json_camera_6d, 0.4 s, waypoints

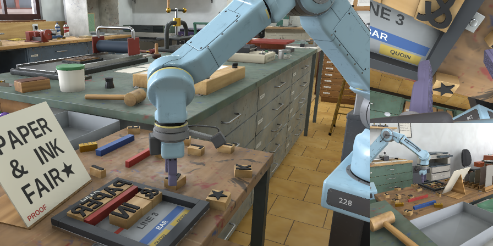R -25 111 712, 0 95 30, -15 -30 94, 53. Base. Camera 388, 0 -95 -30
{"arm": {"position": [-0.025, 0.111, 0.712], "rotation": [-0.989, 0.050, -0.141, -0.149, -0.301, 0.942], "gripper": 0.053}, "base": [0.000, 0.000, 0.000]}

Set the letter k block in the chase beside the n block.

{"arm": {"position": [0.039, 0.090, 0.775], "rotation": [-0.763, -0.184, 0.620, 0.647, -0.233, 0.726], "gripper": 0.053}, "base": [0.000, 0.000, 0.000]}
